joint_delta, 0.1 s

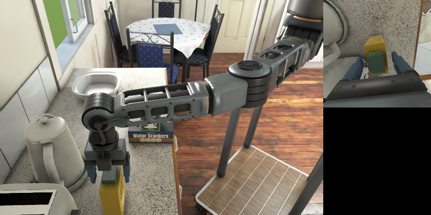R joints -6 91 97 45 84 85 96, 1015 -190 148, 0 -1 -100, -71 70 -1, 81. Torso joints 416. Camera 1232 198 694, -60 -55 -59, -68 73 1

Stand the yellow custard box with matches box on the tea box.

R500496502501502495499500
